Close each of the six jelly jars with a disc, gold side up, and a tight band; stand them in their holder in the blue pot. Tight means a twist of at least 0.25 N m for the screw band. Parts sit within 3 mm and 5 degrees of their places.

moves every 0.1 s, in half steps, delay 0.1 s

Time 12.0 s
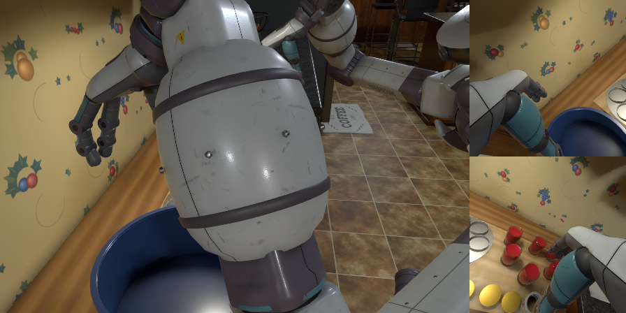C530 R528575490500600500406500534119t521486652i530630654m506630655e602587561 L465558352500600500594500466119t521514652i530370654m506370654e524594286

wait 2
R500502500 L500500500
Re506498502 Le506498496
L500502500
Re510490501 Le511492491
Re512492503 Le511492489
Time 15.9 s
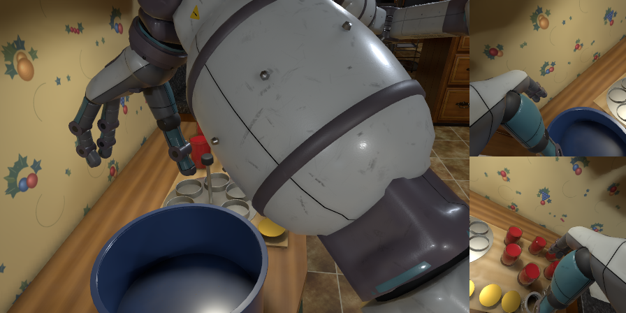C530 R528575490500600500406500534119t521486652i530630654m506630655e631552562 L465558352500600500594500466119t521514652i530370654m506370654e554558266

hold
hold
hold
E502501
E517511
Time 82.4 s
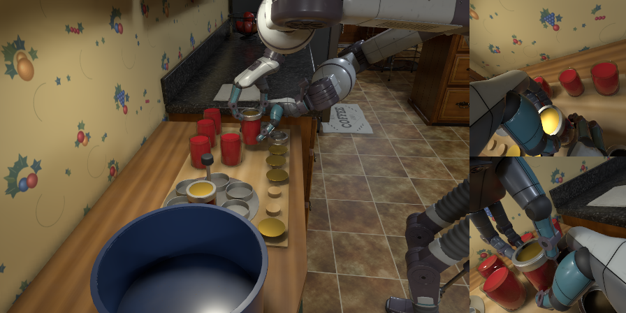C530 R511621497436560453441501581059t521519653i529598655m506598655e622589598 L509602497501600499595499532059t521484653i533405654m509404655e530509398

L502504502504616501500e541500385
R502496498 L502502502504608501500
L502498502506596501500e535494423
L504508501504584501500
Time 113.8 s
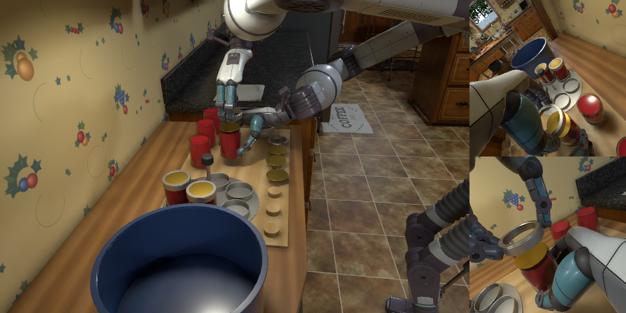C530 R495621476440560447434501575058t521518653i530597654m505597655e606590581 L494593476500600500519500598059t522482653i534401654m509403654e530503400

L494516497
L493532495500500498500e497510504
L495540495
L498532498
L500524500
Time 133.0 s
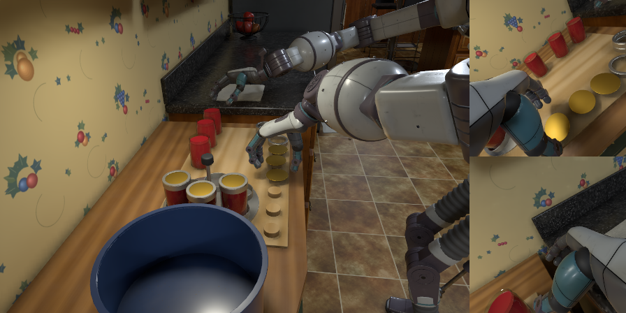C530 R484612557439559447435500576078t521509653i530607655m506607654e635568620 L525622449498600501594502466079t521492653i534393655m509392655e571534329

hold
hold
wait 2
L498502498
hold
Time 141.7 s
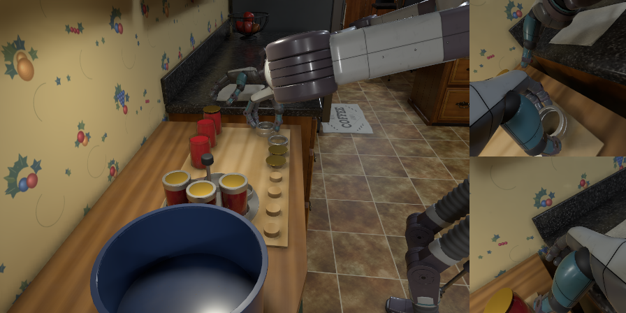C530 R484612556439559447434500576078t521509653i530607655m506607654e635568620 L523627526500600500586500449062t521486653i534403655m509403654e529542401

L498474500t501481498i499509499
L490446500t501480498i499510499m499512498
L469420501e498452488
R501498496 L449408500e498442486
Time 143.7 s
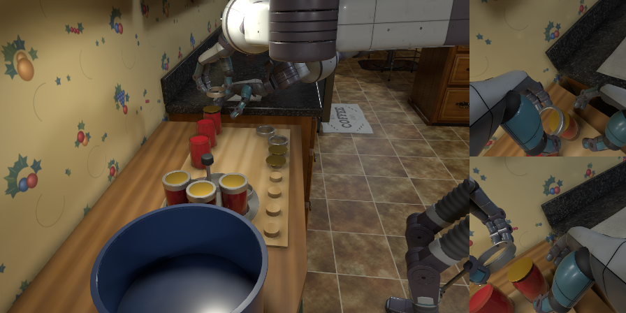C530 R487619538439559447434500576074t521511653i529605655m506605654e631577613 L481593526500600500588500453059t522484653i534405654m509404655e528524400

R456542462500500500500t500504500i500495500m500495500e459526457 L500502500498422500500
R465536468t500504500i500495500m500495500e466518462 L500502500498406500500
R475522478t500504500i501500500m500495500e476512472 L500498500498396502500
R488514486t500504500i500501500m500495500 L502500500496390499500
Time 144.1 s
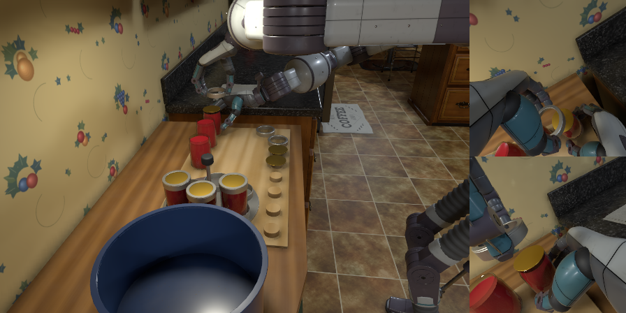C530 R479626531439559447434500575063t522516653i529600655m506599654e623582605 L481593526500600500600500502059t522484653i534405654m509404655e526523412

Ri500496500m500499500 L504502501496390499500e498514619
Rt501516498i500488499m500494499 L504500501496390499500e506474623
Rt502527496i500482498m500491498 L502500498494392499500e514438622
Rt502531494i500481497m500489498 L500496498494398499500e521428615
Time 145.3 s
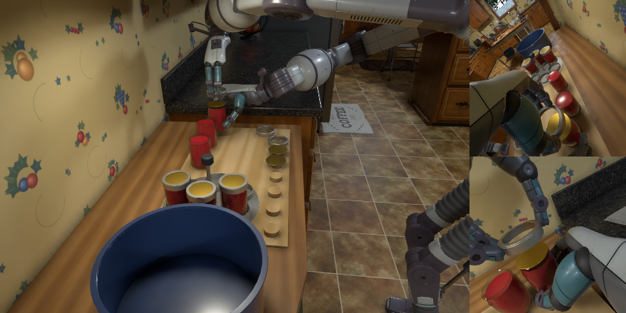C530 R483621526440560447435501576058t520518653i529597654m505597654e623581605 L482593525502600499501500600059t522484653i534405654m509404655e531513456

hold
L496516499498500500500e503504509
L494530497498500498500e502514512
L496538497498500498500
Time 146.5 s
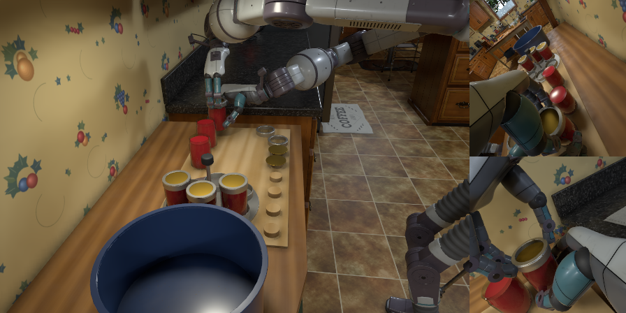C530 R482622526440560447434501576058t520518653i529597654m505597654e623580605 L481602525503600498502502600059t521484653i534405654m509404655e531518458

Rt505532494
L502502500500504500500
L500502500500522500500
L500502500500548500500e494474475
L500502500502578500500t499480498m501511497
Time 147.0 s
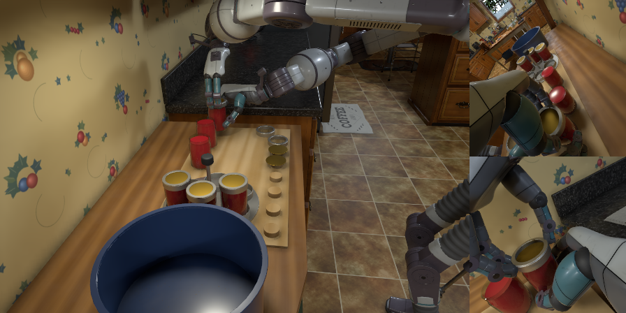C530 R482622526440560447434501576058t521518653i529597654m505597654e623580605 L481602525503600498507502600059t521484653i534405654m509404655e531518457

L500502500502602500500e489450429
L500502500502614500500
L500502502502616500500e492456401
L502506502504616499500e493466393
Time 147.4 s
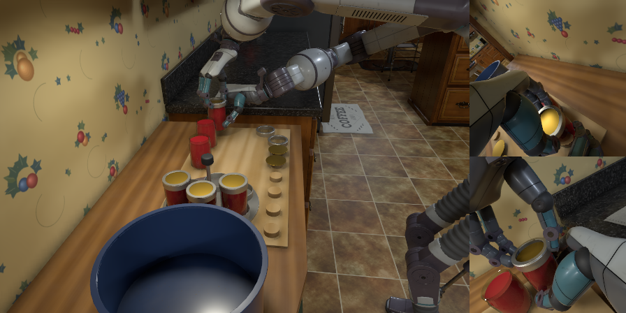C530 R482621526440560447434501576058t521518653i529597654m505597654e623580605 L480602525502600497566501575059t520484653i534405654m510404654e529509445

L499504504504616499500t502480498i499508499
L502502502504616499500e501484383
Rt502532493 L504504501504616499500
R502494498 L504502501506610499500e505506397
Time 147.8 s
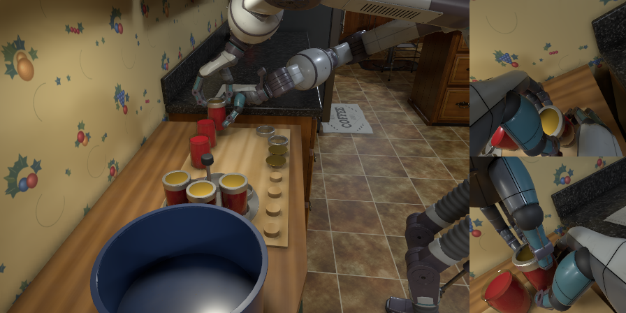C530 R482622526440560447435501576058t522519653i529598654m505597654e623580605 L480603526501600496600499504059t520485653i534406654m510404654e528503424

Re495494503 L504504501506602499500e508504418
L502504502506588499500e507496448
L499498504506570499500t503479498
L502504500504558499500
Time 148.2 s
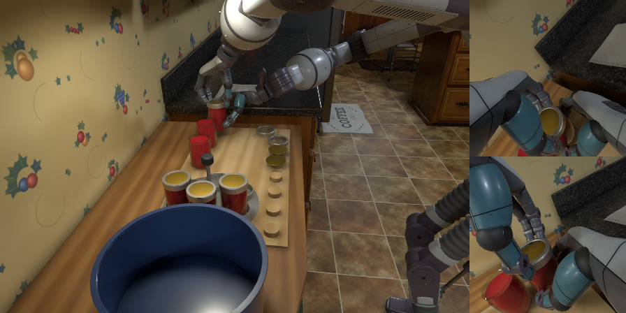C530 R482621526440560447435501576058t521519653i529598654m505597654e622579606 L481603526500600497578499438059t520485653i534406654m510405654e529502408

L502504500504552499500
L500500502504552499500
L500502500504552499500e494568473
L502502500504554499500
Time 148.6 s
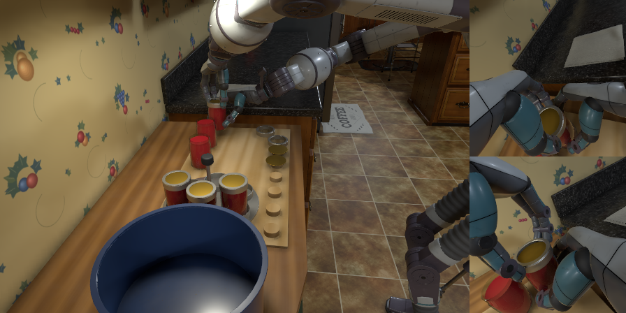C530 R482621526440560447435501576058t520519653i529598654m505597654e622580606 L481603527500600498549499413059t522485653i534406654m510405654e529506404

L502504500504554499500
L502504502502556498500
L504502503502562498500
L504502503502570498500e493566531
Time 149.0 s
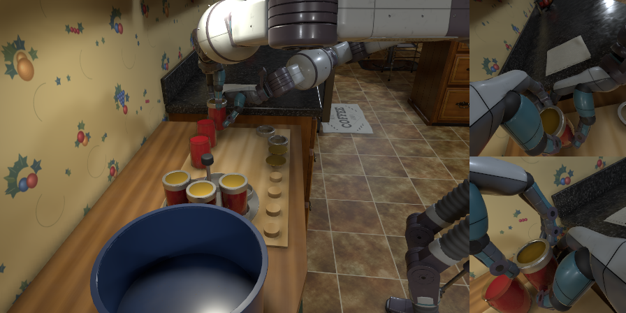C530 R482621526440560447435501576058t520519653i529598654m505597654e622579606 L481603526500600499513499401059t522485653i534406654m510405654e528521401

L504502501502576498500
L504504501503586496500e492548574
L504502501503596496500
L504502503503606496500e495526629
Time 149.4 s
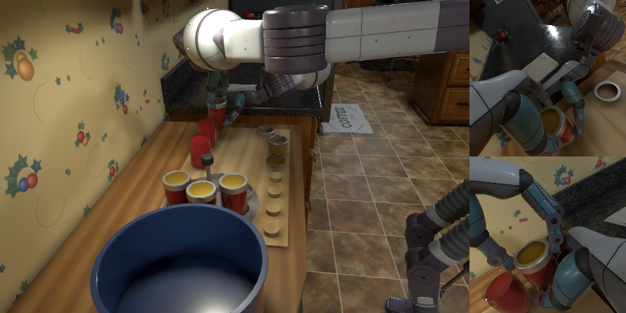C530 R482621526440560447435501576058t519519653i529598654m505597654e622580606 L481603526500600500462500408059t522485653i534406654m510405654e527532410

L504504503502612498500
L504502503500616498500e511504664
L506502501498616498500
L506500501498604498500
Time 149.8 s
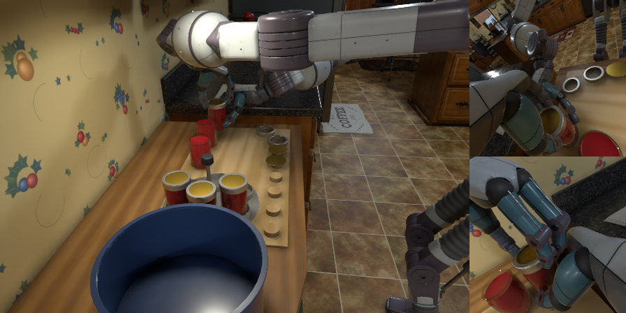C530 R482621526440560447435501576058t520519653i529598654m505597654e622580606 L481603525501600502408502460059t523485653i534406654m510405654e527536436

L506500501498582498500t499479498m499510498e524494609
L504500499498550500500
L502498498496522499500
hold
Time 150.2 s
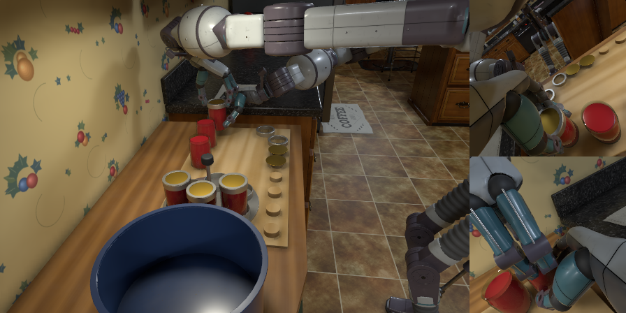C530 R483621526440560447434501576058t520519653i529598654m505597654e622579606 L482603526503600502401502516059t523485653i534405654m509405655e531534457

hold
Lt500480498i499507499
L504502503500504498500t500491500i499503500m500505499
L504502501500506498500t500501500i500499500m500500501
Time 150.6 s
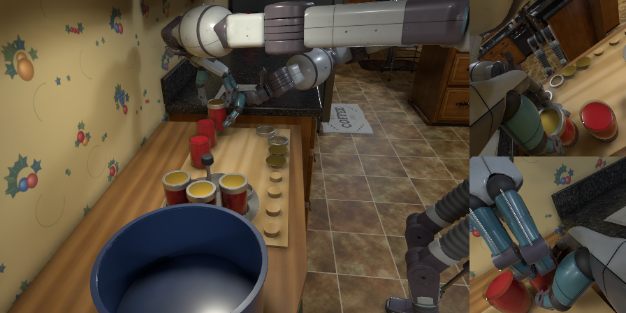C530 R483621526440560447434501576058t520519653i529597654m505597654e622580606 L482603525503600501402503518059t522485653i534405654m509405655e531534458

L504500501500506498500m500499500
L502500500498502500500
L500494500498482500500t499500500i500499500m500499499
L502488500498456500500t500501500i500498500m500498500
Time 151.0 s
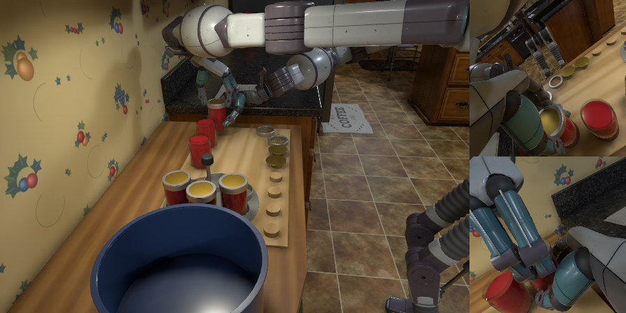C530 R482621526440560447434501576058t520519653i529597654m505597654e622580606 L482603525503600500402503522063t523487653i534404655m509404655e532535460

L500484500500424500500t500504500i500494500m500494500e479498409
L500484502500400500500t500508500i500489500m500490500e477496372
L498488500500386500500t499507500i500491500e479496346
L500492500502384500500t499502500e487498336
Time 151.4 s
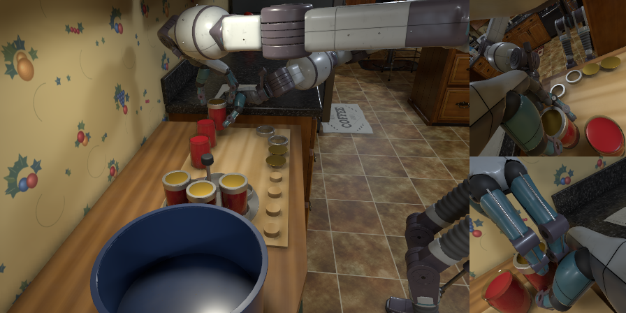C530 R482621526440560447434501575058t520519653i529597654m505597654e622579606 L482601526502600499403501475074t522491653i534397655m509397655e528534445

L500496500504386501500t499498500i500499500e494492343
L500494502504390501500t500496500
L502496502504400501500e510472382
L502498502504410501500
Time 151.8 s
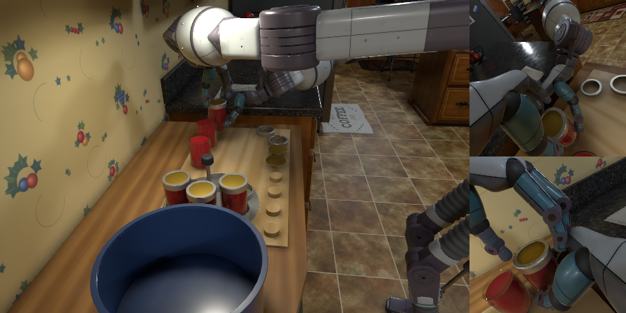C530 R482621526440560447434501575058t520519653i529597654m505597654e622579606 L481601526501600498450499413080t521493653i534393655m509393654e526532416

L500496502504418501500e512448431
L500498502504428501500
L500496500504438503500
L500500500502444502500e508424491
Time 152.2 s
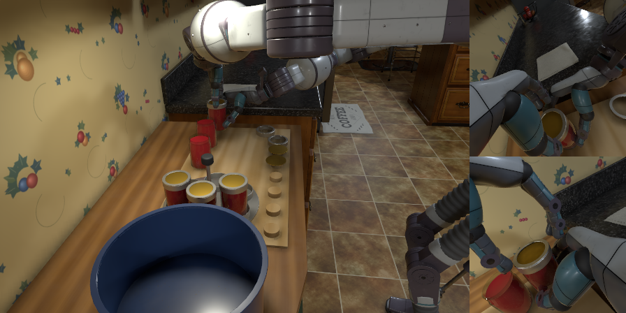C530 R483621526440560447434501575058t520519653i529597654m505597654e622579606 L481601527501600499506499400078t522491653i534393655m509393654e528522402

L500498500502446502500e509408510
L500496500500446502500
L502496500500446502500e504460511
L502502500498446500500e500502500
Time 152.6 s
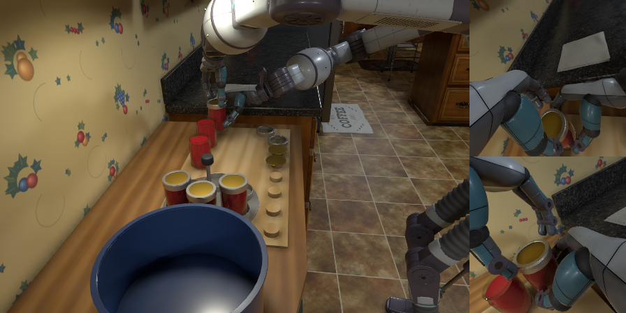C530 R482621526440560447434501575058t520519653i529597654m505597654e622579606 L480600527501600500544499410078t522491653i534393655m509393654e529506403

L498504498498446500500e496522499
L496496499500440502500
L498500498497430504500
L502498500497424504500e494490548
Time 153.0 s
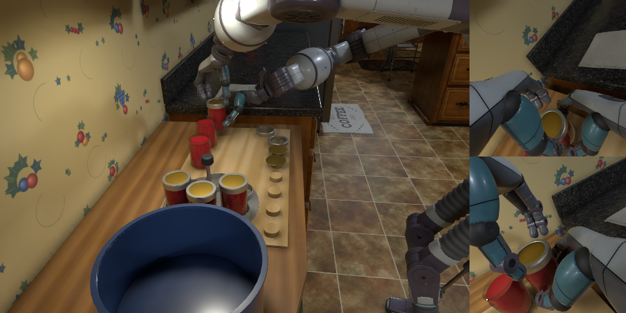C530 R482621526440560447434501575058t520519653i529597654m505597654e622579606 L480601526502600499575498434078t522491653i534393655m509393654e529507404

L500496500495410503500
Rt505532493i500480497 L500500500496396501500e492492594
L500500500496388501500
L500500498494386501500e498502619
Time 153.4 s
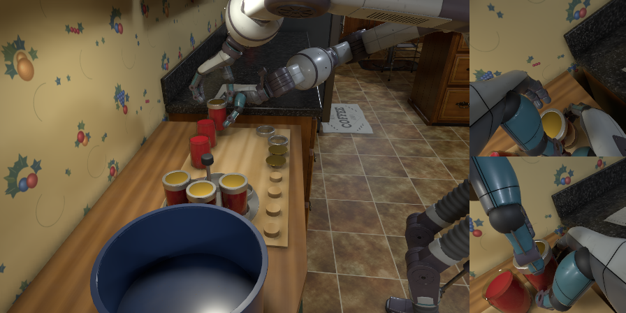C530 R483621526440560447434501575058t521519653i529597654m505597654e622580606 L480600526502600500600498490078t522491653i534393655m509393654e528506416

L503502496494386501500
L504498499494388501500e505524616
L506500499494404499500
L504498499494426499500
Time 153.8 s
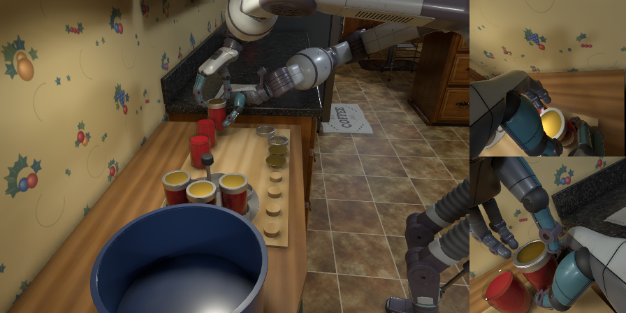C530 R482621526440560447434501575058t522519653i529598655m505597654e622579606 L480601525502600500576499564078t522491653i534393655m509393654e528509437

L504500499494456499500
L502500498
Rt502531493
hold
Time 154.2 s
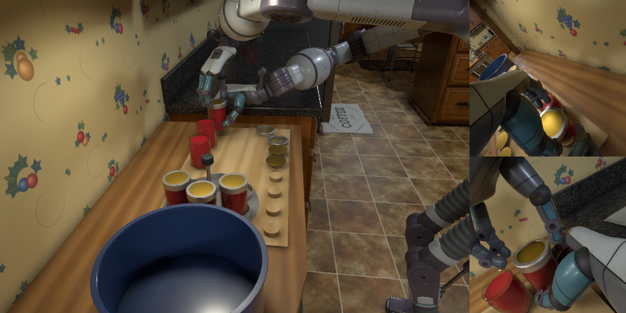C530 R482621526440560447434501575058t522519653i529598655m505597654e622579606 L480600525502600498549501587078t522491653i534393655m509393654e529513447

hold
hold
L502510502t500498500i500503500m500503500
L504518503t500495500i500506500m500506500
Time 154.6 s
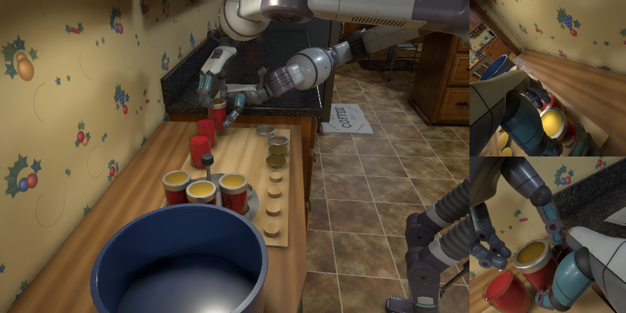C530 R483621526440560447434501575058t521519653i529598655m505597654e622579606 L480600525502600498549501587078t522491653i534393655m509393654e529514447

L504516503500502500500t500491500i500509500m500509500
L502504500500506500500t500489500i500510500m500510500e500494498
L500498500500522500500t500490500i500510500m500506500e498484486
L500498500502540500500t500498500i500502500m500502500
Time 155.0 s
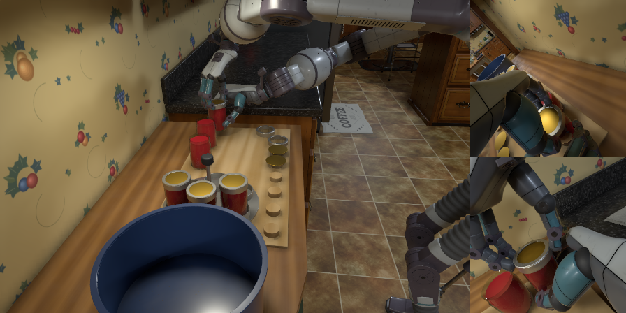C530 R482621526440560447434501575058t521519653i529598655m505597654e622579606 L481603525502600497551501586062t522484654i534401655m509401655e529515447

L500500500502568498500t500486498i499506499m500506498e494474440
L498498500502592498500t501474496i499511498m500511497
L500498500504608501500t502471495i499514498m500513497e497466398
L502502500504612501500t502469494i499516498m500516496
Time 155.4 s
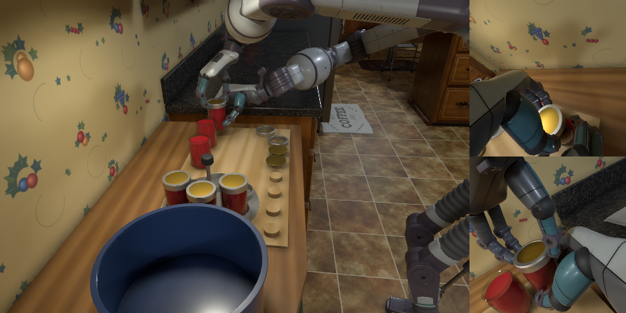C530 R482621526440560447435501576058t522519653i529598655m505597654e622580606 L480603526502600497583500556060t521483653i534402655m509403654e528510437

L500498502504614499500e503486385
L500502502504614499500
L500500502506602499500t503469494e506506402
L500500500506588499500e508500426
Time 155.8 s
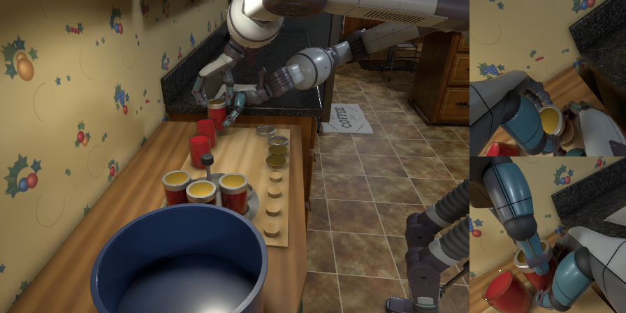C530 R482621526440560447435501576058t522519653i529598655m505597654e622579606 L480603526501600496598498480059t521483653i534403655m509403654e528507416

L500498502506580499500e508490451
L499494504506570499500
L502500502504560499500
L500500502504554499500e501516480
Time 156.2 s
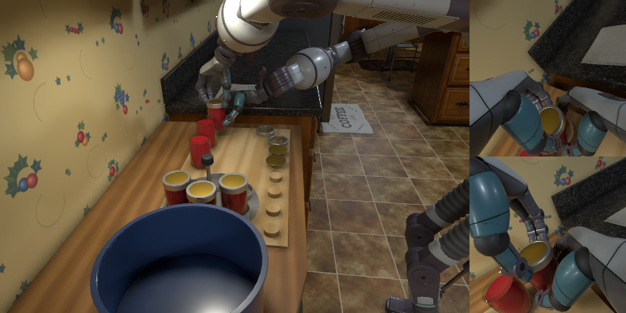C530 R482621526440560447435501576058t521519653i529598655m505597654e622579606 L481603526500600497571498430059t521483653i534403655m509404654e529506406

L498498502504552499500
Rt501531493m502487497 L499498504504552499500e495560479
L501500504504554499500e494594475
L500500502504556499500e495608481
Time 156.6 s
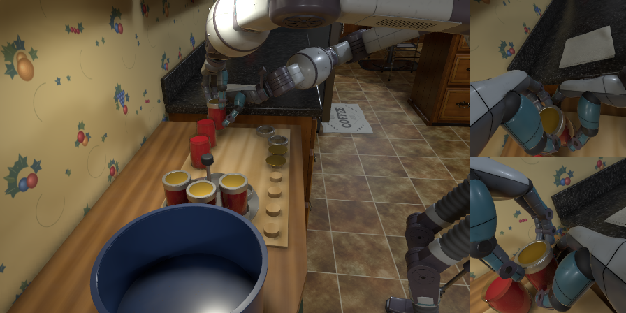C530 R482621526440560447435501576058t521519653i529598655m505597654e622579606 L481603526500600498541498409059t521483653i534404655m509404654e529511402

L498496502506556499500e496604497
L502498502505562497500e500608514
L501498504505572497500e500614538
L503498505503580496500e501610565
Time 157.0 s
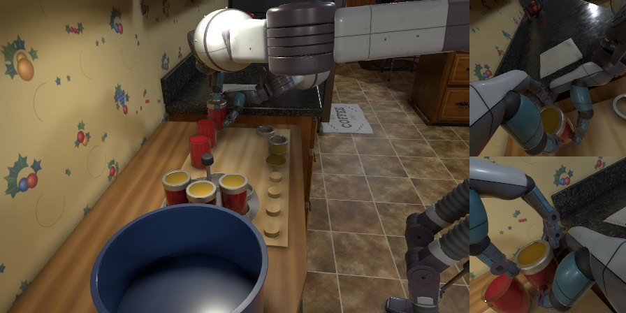C530 R482621526440560447435501576058t520519653i529598655m506598654e622579606 L481604526500600499501499400059t522483653i534404655m509404654e528532401

L503502505502590498500e499586593
L503500505502598498500
L505500505503588496500
L506498503501568496500
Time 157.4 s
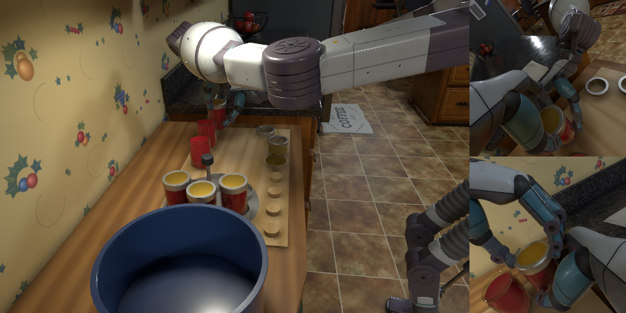C530 R482621526440560447435501576058t520519653i529598655m506597654e622579606 L481604526500600501444500417059t525483653i534404655m509405654e528548417

L506498503501542496500t493469494m501512497
R499498496500496500500t501533493i500481497m500490498 L506498501
L504500501500508498500t489469494
hold
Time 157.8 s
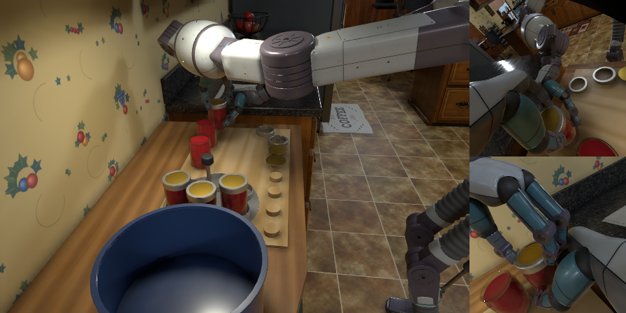C530 R483621527439560448436501577058t523518653i529597654m506596654e622580606 L481604526501600501421502439057t531483653i534405655m508406654e528548429

Lt488469494
Rt499528495i501483498m501491499
Rt499512499i500493500m501496500 L504500503500506498500t488469494
R501498496t499500500i501500500m500501500 L504500503500508498500
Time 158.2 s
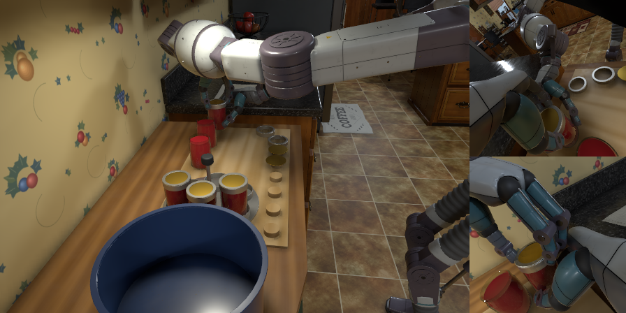C530 R482621527439560448436501577058t524518653i528597654m505596654e622580606 L481604526501600501421502439057t529483653i534406655m508405655e528548429

Rt499499500i500500499 L504500503500510498500t488470494i499512498
Ri500500499m500501500 L504498503500510498500t492470494m501516496
Rt499499500 L504498503500508498500t498470494m500517495
R502500500t500498500i500501501m500502500 L504494503500506500500
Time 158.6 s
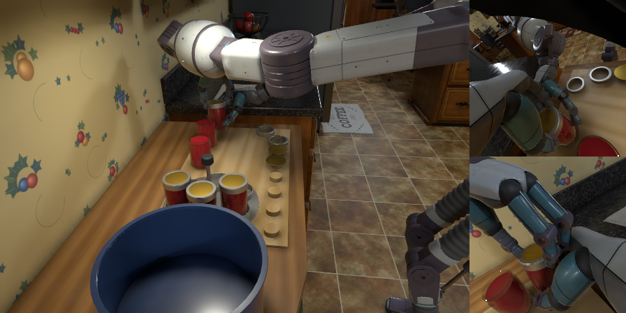C530 R482621526440560448435501576062t524517654i528600654m505598654e622580606 L481604526502600501418502443057t517482653i534406655m509402655e528548432

R513490508t499493500i500505501m500506500 L502470500500500500500e499482496
R525476520t499492500i501509501m501511500 L502438500502490500500t502470495m500518495e493468481
R536462537i502509500m501510500 L500400498e493454479
R543462544t499498499i502505499m501504500 L503380492500494498500t504470495e492448485
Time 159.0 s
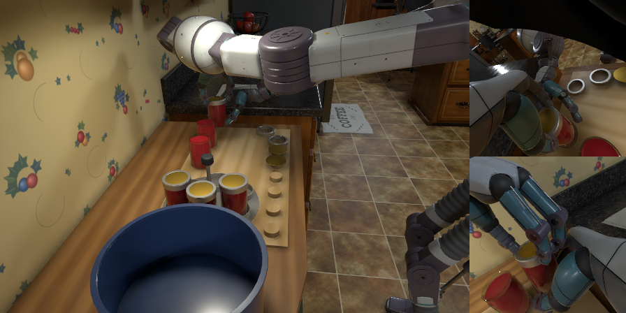C530 R484619528440560447434501576074t523511654i528606655m505604654e624578608 L481599527502600501418502442057t517482653i535406655m509401655e527545431

R525482535500500502500i501499499m500499500 L498388463e493452468
R498514514497500504500i500496500 L488416425500498500500e496466439
R484524497m500498500 L480456391t504470494i498511498m499518495e502486413
R487512494 L474482374500498498500e508496406
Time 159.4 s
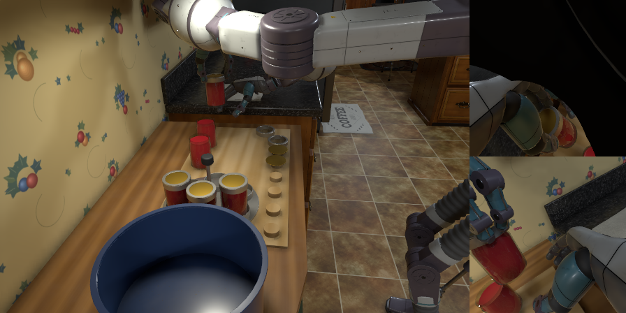C530 R490616535439559447435501576079t522509653i530609654m506608654e630576613 L481578520501600501420502440057t518482653i535407655m510402655e526536423

L477498368500498498500e510502404
L481496373500498500500e514500407
R504498503 L482494375500498500500t504470494e517500412
L480496375500496500500e520498416
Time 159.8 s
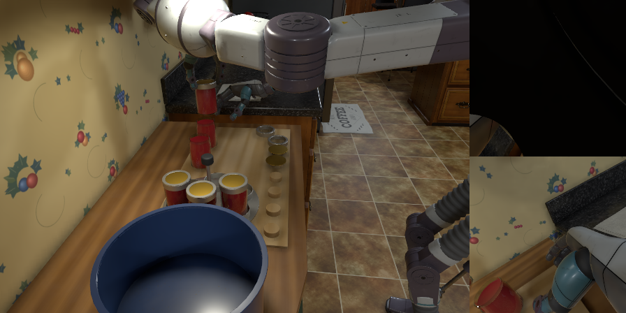C530 R488617534439559447434500575078t522509653i530607655m506607654e629577612 L475576494501600502421502439057t519482653i534406655m509402655e528536403

L479500373e521498420
L477498370e522496427
L479498373498498500500e524496431
L480498375e525496437
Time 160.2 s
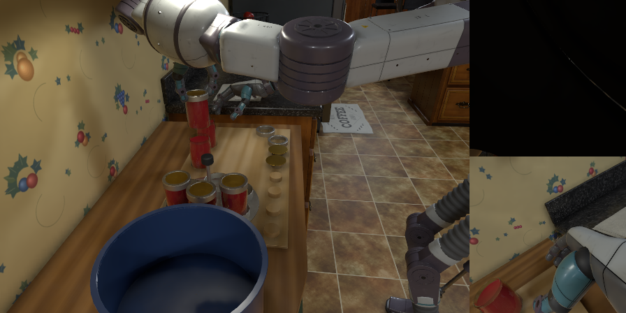C530 R488617534439559447434501576078t522509653i530607655m506607654e630577612 L471577468501600502422502437057t521482653i534406655m509402655e532536387

L481514381500498502500e524500441
L482540390500498502500e525510449
L488578417e518526464
L492600452498498500500e513534482
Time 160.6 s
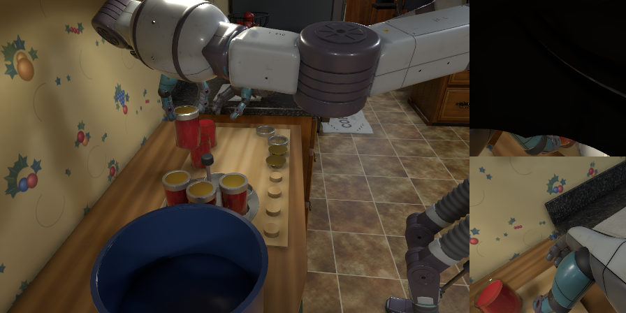C530 R488617534439559447435501576078t522509653i530607655m506607654e630577612 L467580444500600502423502436057t521482653i534406655m509402655e537536374

L495600481e507536495
L497576495e502528502
L502540502e502516502
L504514501e502506500
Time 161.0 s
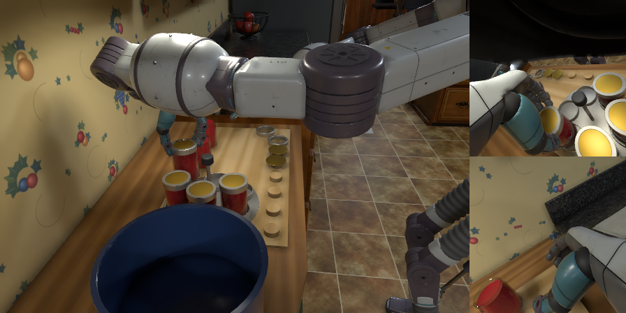C530 R488617534439559447435501576078t522509653i530607655m506607654e629577612 L465600437501600502424502435057t521482653i534406655m509402655e538543372

L502496500e500498498
Le500498500
hold
hold
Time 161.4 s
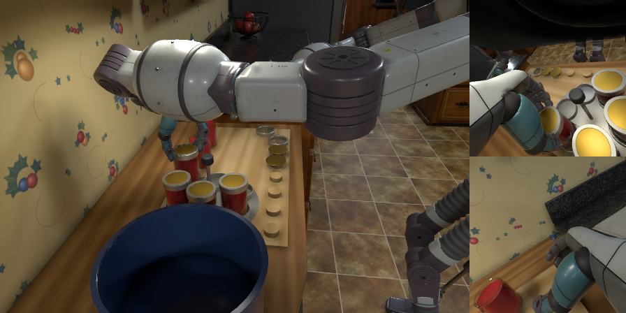C530 R488617534439559447435501576078t522509653i530607655m506607654e630577612 L465602437500600502424501435057t521482653i534406655m509402655e539544372

hold
R500498500 L502496502t503470494i497512498
L500492502
L500494500
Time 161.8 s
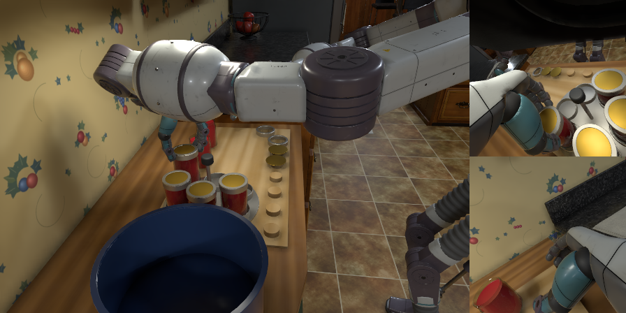C530 R488617534439559447435500576078t522509653i530607655m506607654e630577612 L465602437500600502424501435057t522482653i534406655m509402655e539544372

hold
hold
hold
L501512494504500501500
L502528488508500501500
